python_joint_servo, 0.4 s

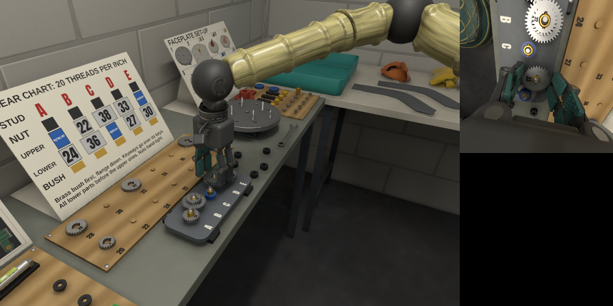R joints 105 33 70 98 -79 -77 -28, 767 -79 56, 0 0 -100, 100 0 0, 55. Torso joints 564. Camera 356 402 509, 51 -67 -53, -79 -61 1
arm.servo_j([1.832, 0.574, 1.223, 1.714, -1.381, -1.342, -0.491])
arm.gripper.move(0.055)
torso.move(0.564)

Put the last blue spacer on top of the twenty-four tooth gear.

arm.servo_j([1.858, 0.598, 1.247, 1.664, -1.348, -1.393, -0.705])
arm.gripper.move(0.036)
torso.move(0.566)
